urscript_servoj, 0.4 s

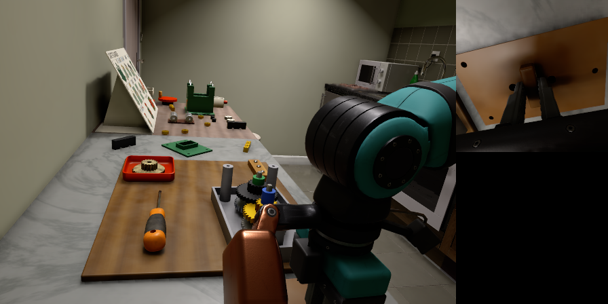R joints -20 3 101 0 75 6, 650 213 31, 0 -1 -100, -25 97 -1, 19. Camera 775 509 334, 0 -95 -32, -100 -4 9
servoj([-0.3488, 0.0602, 1.7630, -0.0065, 1.3143, 0.1010])
rq_move(211)

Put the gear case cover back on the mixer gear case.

servoj([-0.3427, 0.0463, 1.6095, -0.0062, 1.4813, 0.0937])
rq_move(255)
